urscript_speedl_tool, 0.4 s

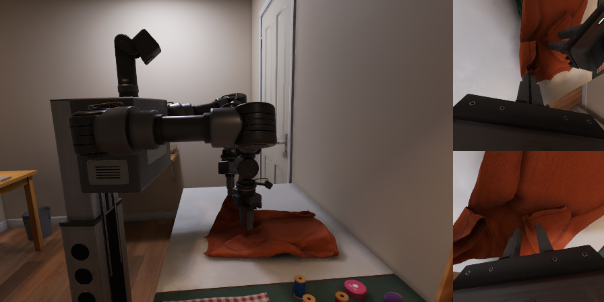R 61 411 817, 0 100 2, 53 2 -85, 29. L 10 342 943, 2 94 -34, -44 -30 -85, 2. Base. Camera 468, 0 18 98, 100 2 0

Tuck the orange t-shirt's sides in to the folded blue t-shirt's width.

speedl(in_tool([0.001, -0.005, 0.066, -0.17, -0.03, 0.01]), a=5) # right
rq_move(187) # right
speedl(in_tool([0.000, 0.000, 0.000, 0.00, 0.00, 0.00]), a=5) # left
rq_move(255) # left
set_base([0.000, 0.000, 0.000])
